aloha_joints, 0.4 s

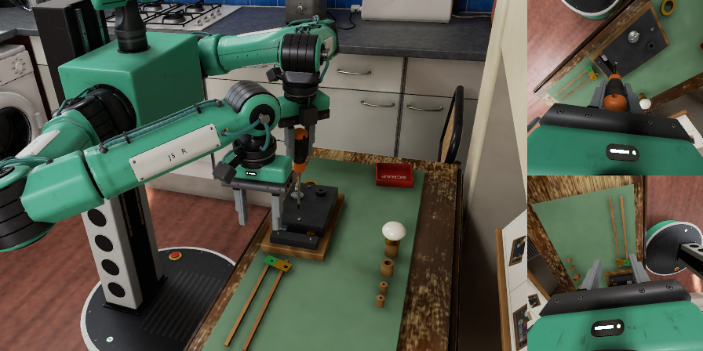R joints 111 66 -94 109 103 -101 -48, 517 -373 971, 1 0 -100, -100 -3 -1, 50. L joints 101 -2 -80 80 101 -101 -143, 520 -143 987, -2 -1 -100, 72 69 -2, 31. Torso joints 478. Base. Camera 786 -1013 1469, -32 80 -51, 94 35 -5
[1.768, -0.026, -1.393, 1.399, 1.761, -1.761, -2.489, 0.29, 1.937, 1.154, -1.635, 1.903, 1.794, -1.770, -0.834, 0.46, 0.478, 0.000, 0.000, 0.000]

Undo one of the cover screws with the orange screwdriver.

[1.761, -0.029, -1.404, 1.425, 1.737, -1.750, -2.497, 0.00, 1.935, 1.155, -1.636, 1.905, 1.792, -1.767, -0.834, 0.46, 0.479, 0.000, 0.000, 0.000]
